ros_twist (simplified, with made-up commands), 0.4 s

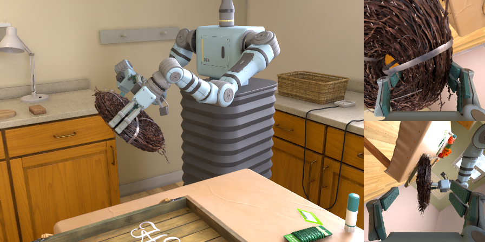R 451 -95 242, 44 84 -32, -44 51 74, 110. L 632 96 219, 50 -50 -71, 76 65 8, 91. Camera 1255 1063 567, -65 -71 -29, -73 68 -2

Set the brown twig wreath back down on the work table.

right_twist: {linear: {x: 0.000, y: 0.000, z: 0.000}, angular: {x: 0.00, y: 0.00, z: 0.00}}
right_gripper: {position: 0.110}
left_twist: {linear: {x: -0.044, y: 0.122, z: -0.079}, angular: {x: 0.41, y: -0.05, z: -0.28}}
left_gripper: {position: 0.082}
